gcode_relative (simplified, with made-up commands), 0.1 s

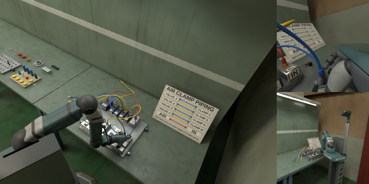R -26 -529 67, 35 -73 -58, -82 -54 19, 15, tips 17 26 107, 17 68 108, 6 44 74. Base. Camera -568 -117 1156, 54 -48 -70, -59 -80 9

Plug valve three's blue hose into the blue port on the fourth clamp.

G91 G1 X0.0 Y0.0 Z0.0 A0.4 B-0.4 C0.1 S15.1
